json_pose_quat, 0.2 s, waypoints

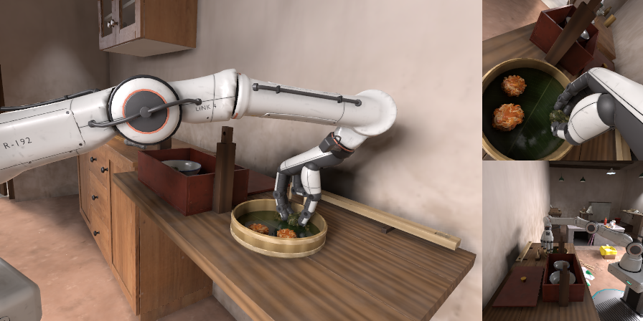R 618 -399 35, 2 -2 -100, 32 95 -1, 23, tips 22 44 177, 34 88 178, 9 88 178, -14 57 94, -30 55 85. Base. Camera -16 -585 307, 85 47 -22, 50 -86 8
{"arm": {"position": [0.618, -0.399, 0.035], "rotation": [0.011, 0.164, 0.986, -0.008], "gripper": 0.023, "thumb": [0.022, 0.044, 0.177], "index": [0.034, 0.088, 0.178], "middle": [0.009, 0.088, 0.178], "ring": [-0.014, 0.057, 0.094], "little": [-0.030, 0.055, 0.085]}, "base": [0.000, 0.000, 0.000]}

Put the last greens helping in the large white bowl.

{"arm": {"position": [0.618, -0.399, 0.044], "rotation": [0.014, 0.169, 0.986, -0.009], "gripper": 0.019, "thumb": [0.021, 0.046, 0.176], "ring": [-0.014, 0.058, 0.091], "little": [-0.029, 0.055, 0.083]}}
